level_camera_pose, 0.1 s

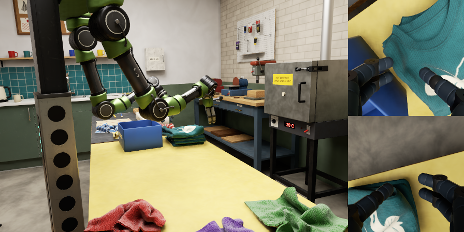R 193 276 1433, 15 96 22, 11 21 -97, 34, tips 0 -26 146, 12 25 146, -12 25 146. L -56 293 1577, 5 100 0, 94 -5 -32, 36, tips 0 27 145, 12 -26 147, -12 -26 147. Base. Camera 1227, -1 17 99, 100 4 0
R548569608515596522511521403034t500500500i500500500m500500500 L486573644505600500594495468036t500500500i500500500m500500500 B500500500

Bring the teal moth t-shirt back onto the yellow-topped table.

R543570621515597517511516402036t500499500i500501500m500501500 L486574645504600499589496454036
